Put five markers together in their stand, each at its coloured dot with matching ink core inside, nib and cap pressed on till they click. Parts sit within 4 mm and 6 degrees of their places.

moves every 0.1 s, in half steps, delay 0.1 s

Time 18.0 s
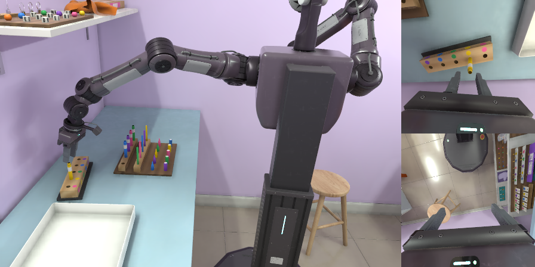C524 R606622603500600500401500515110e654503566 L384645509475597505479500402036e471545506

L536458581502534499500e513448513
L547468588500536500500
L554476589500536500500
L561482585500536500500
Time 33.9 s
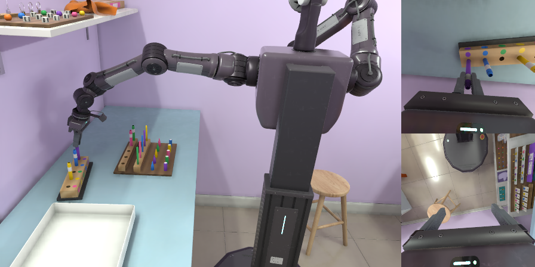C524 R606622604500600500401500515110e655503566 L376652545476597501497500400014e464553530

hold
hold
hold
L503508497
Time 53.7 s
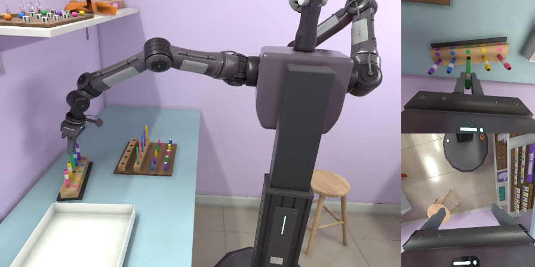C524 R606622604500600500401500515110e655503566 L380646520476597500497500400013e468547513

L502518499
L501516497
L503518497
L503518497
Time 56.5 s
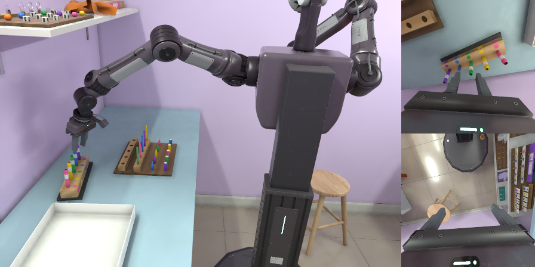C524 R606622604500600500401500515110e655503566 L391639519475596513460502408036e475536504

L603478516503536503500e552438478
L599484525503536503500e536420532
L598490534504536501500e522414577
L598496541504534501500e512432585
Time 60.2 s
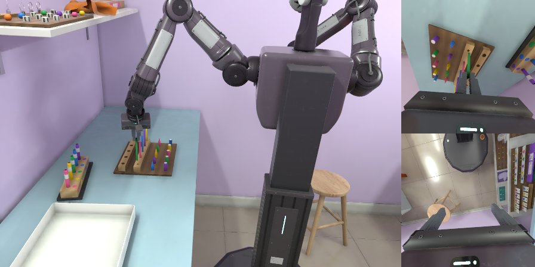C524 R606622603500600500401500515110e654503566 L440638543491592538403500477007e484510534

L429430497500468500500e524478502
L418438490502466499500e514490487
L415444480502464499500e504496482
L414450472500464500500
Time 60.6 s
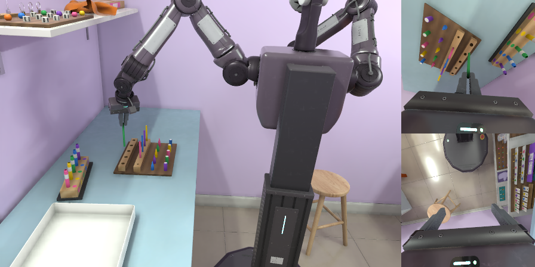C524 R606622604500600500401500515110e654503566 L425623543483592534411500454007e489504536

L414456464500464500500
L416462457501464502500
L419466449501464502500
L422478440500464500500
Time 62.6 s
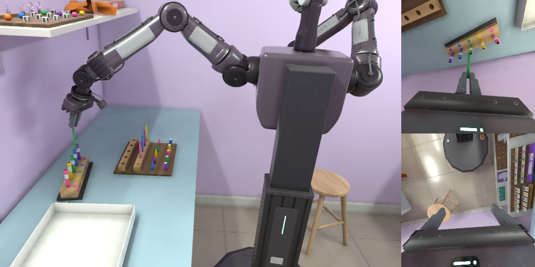C524 R606622604500600500401500515110e655503566 L385618520464592515462500408007e479517525

L480510496e488524479
L489512498e489520487
L497516497e489518491
L499520498e491518492
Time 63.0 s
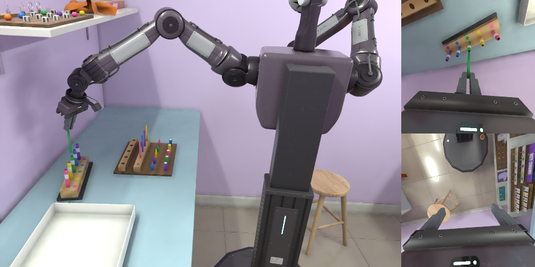C524 R606622604500600500401500515110e655503566 L381622520464592515462500407007e476521522

L500524500e491520492
L502522499e491518492
hold
L503502497
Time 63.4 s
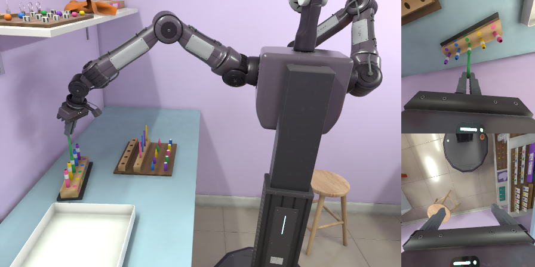C524 R606622604500600500401500515110e655503566 L381627520464592515462500407007e475525520

hold
hold
L501518497
L501544497e485532486
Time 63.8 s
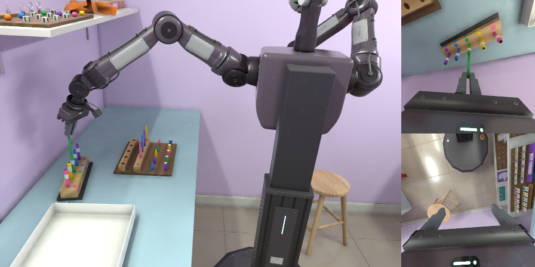C524 R606622604500600500401500515110e655503566 L381627520464592515462500407007e475525519

L499562498e482544483
L501570497e480550486
L502564499500500500500e483548487
L502554499500500500510
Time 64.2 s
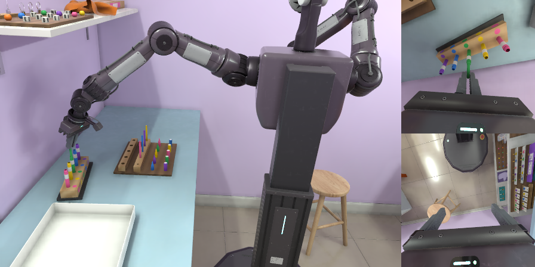C524 R606622604500600500401500515110e655503566 L380642520464592515462500408007e472533516

L503538497500500500505
L504524499500500500511
hold
L503500497500500500519
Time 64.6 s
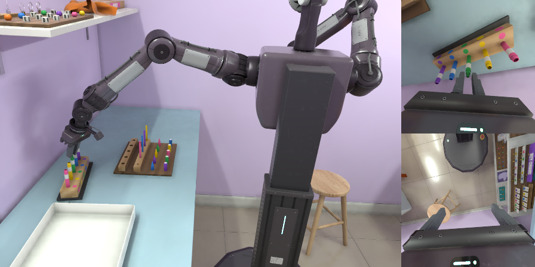C524 R606622604500600500401500515110e655503566 L381650520465592515462500408017e470540515

L502490495
L504478499500504500500
L509462508500508500500
L517452520501514502500
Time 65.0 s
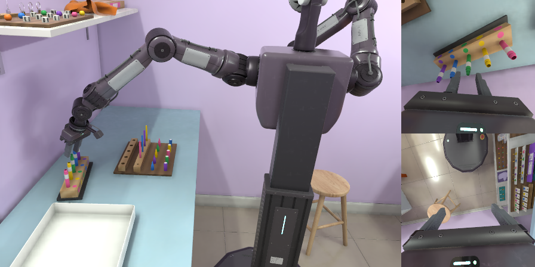C524 R606622604500600500401500515110e655503566 L381647520465592516460500408036e470538515

L536450538500524500500
L553456558500532500500
L565468567500534500500
L571478567502536499500
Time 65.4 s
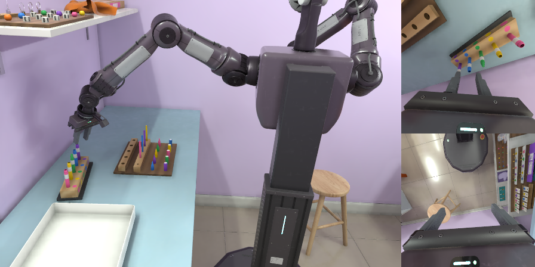C524 R606622604500600500401500515110e654503566 L390637531468592522443500418036e475527516

L578484562502536499500
L581488557502536499500
L585490551500536500500
L590494548500536500500
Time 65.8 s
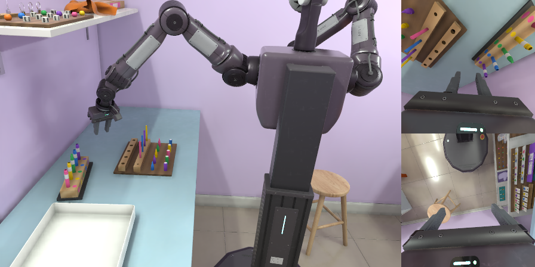C524 R606622604500600500401500515110e654503566 L407634545475592530422500437036e480517518

L594500542500536500500
L595506537502536499500e517478518
L594516529501536497500
L590526522499536498500
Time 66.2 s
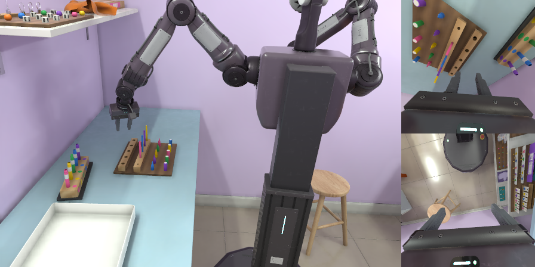C524 R606622604500600500401500515110e654503566 L428635554484592536408499461036e486510521

L570538514500528500500
L549546507500520500500
L526538502502514499500
L510524499502508499500
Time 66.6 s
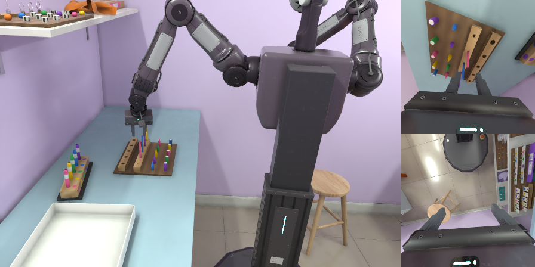C524 R606622604500600500401500515110e654503566 L441643558492592538402500480036e484511524

L501512497500504500500
L501504497500504500500
L501498497500504500500
L501498497500504500500
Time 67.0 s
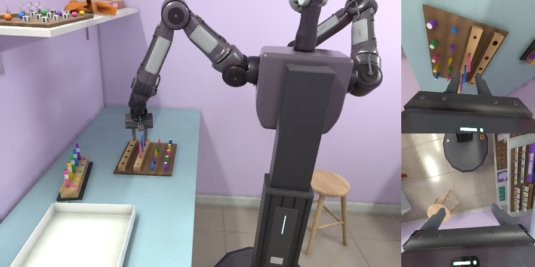C524 R606622604500600500401500515110e654503566 L442646558494592538401500484036e481514525

hold
hold
hold
L501510497500500500482
L499520498
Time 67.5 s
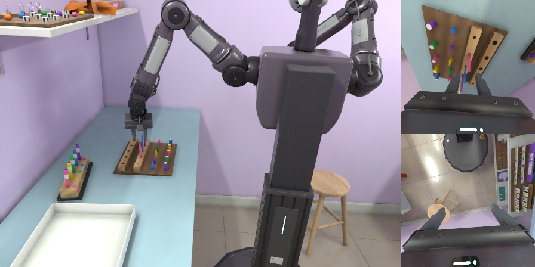C524 R606622604500600500401500515110e654503566 L441646558494592538401500485036e481514525

L499522498
L499518498
L501510497
hold
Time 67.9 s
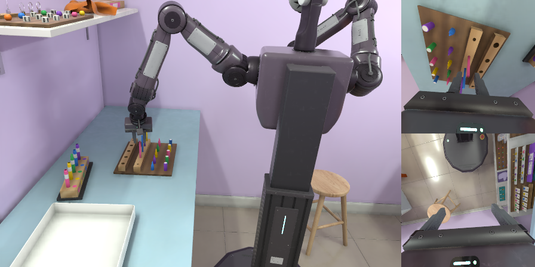C524 R606622604500600500401500515110e654503566 L441651558495592538401500486022e478518525

hold
L503498497500500500489
hold
hold
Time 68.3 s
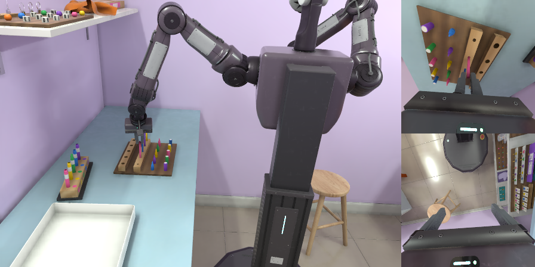C524 R606622604500600500401500515110e654503566 L441651558494592538401500485007e478518525

hold
L502498499500500500497
L502488499
L501474497
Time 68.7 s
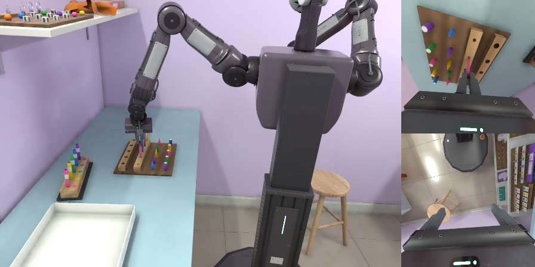C524 R606622604500600500401500515110e654503566 L441651558495592538401500486006e478518525

L501458497
L499444496500498500506
L487432492500494500500
L468426488500488500500e535464499
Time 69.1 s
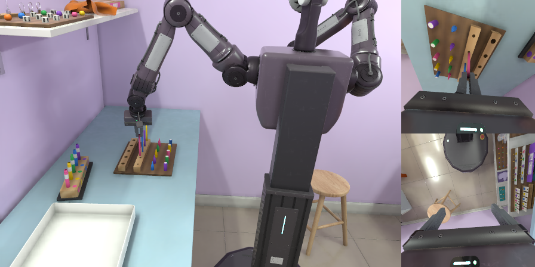C524 R606622604500600500401500515110e654503566 L441641557494592538401500484006e483512524

L444430479502480499500e524474519
L426438470502474499500e508486535
L419448462500470500500e496496539
L419454456501468502500e490506533
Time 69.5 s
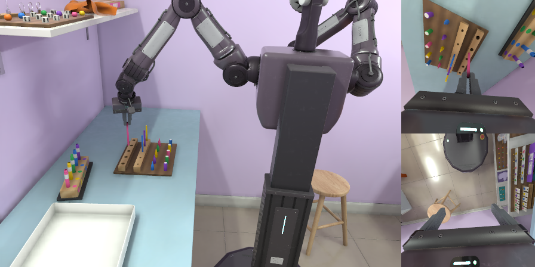C524 R606622604500600500401500515110e654503566 L427626552488592537405501468007e489505528

L423458446501468502500e489510506
L426460438500468500500e489512480
L430464431500466500500e490514470
L436468424501466502500e489514468
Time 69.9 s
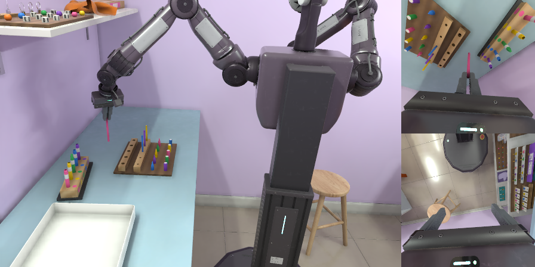C524 R606622604500600500401500515110e654503566 L409617540479592532416500445007e487507529

L445470419501466502500e492514469
L451472413500466500500
L460476406500464500500
L468482401500464500500
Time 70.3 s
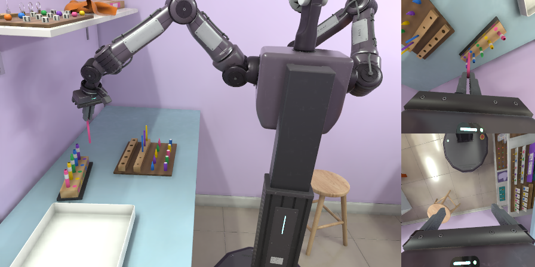C524 R606622604500600500401500515110e654503566 L397611522471592526434501425007e486510522

L478492398500466500500
L484502402499466503500
L491520418498472501500
L496532440500480500500
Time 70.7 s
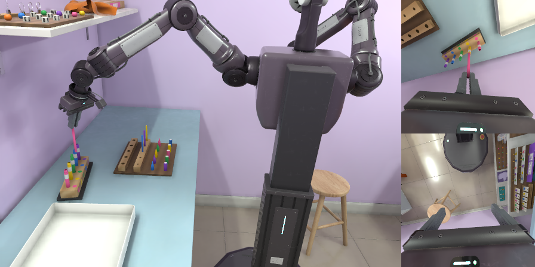C524 R606622603500600500401500515110e655503566 L392611500465592517456500410007e486513513

L500532468500490500500
L501522489
L504512499
L504504499
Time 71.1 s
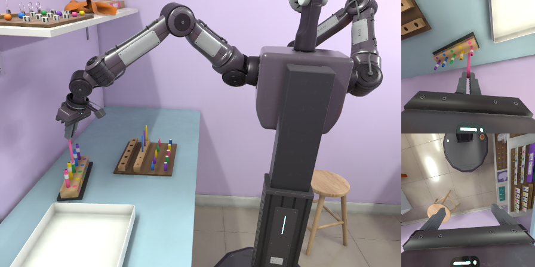C524 R606622604500600500401500515110e654503566 L392617494465592515462501408007e484518509

hold
hold
hold
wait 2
L502498499
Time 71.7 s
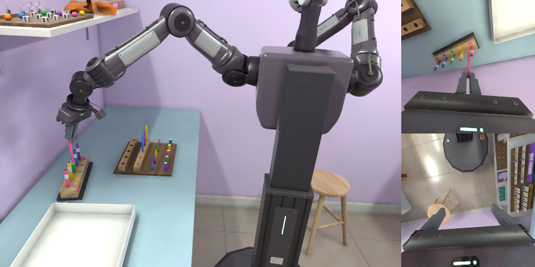C524 R606622604500600500401500515110e654503566 L392618494465592515462500408007e484518509

hold
L501500497
L501500497
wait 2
L491500499
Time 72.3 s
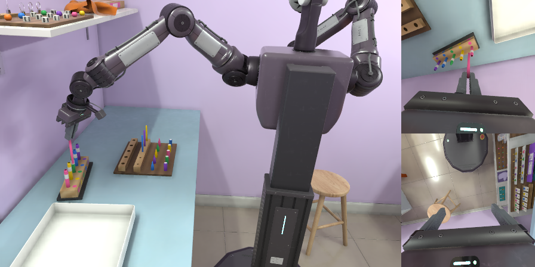C524 R606622604500600500401500515110e654503566 L392618494465592515462501408007e484518509

L480502498
L475506496
L475510496
L480510496
